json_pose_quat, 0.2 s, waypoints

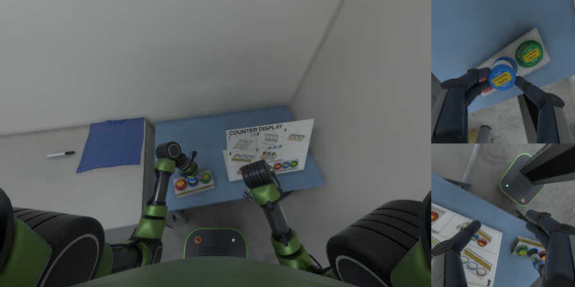R 309 -168 188, -13 2 -99, -69 71 11, 78, tips 0 -48 146, 12 47 147, -12 47 147. L 399 119 93, 4 1 -100, -38 -92 -3, 38, tips 0 27 145, 12 -29 147, -12 -26 147. Base. Camera 100 0 910, 51 0 -86, 0 -100 0
{"right": {"position": [0.309, -0.168, 0.188], "rotation": [0.057, 0.376, -0.924, -0.036], "gripper": 0.078, "thumb": [0.000, -0.048, 0.146], "index": [0.012, 0.047, 0.147], "middle": [-0.012, 0.047, 0.147]}, "left": {"position": [0.399, 0.119, 0.093], "rotation": [0.009, -0.981, 0.194, -0.019], "gripper": 0.038, "thumb": [0.000, 0.027, 0.145], "index": [0.012, -0.029, 0.147], "middle": [-0.012, -0.026, 0.147]}, "base": [0.000, 0.000, 0.000]}

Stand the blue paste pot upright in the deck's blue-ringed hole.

{"right": {"position": [0.308, -0.168, 0.188], "middle": [-0.012, 0.048, 0.147]}, "left": {"position": [0.394, 0.117, 0.090], "rotation": [0.001, -0.984, 0.181, 0.002], "gripper": 0.023, "thumb": [0.000, 0.014, 0.142], "index": [0.012, -0.017, 0.144], "middle": [-0.012, -0.017, 0.144]}}
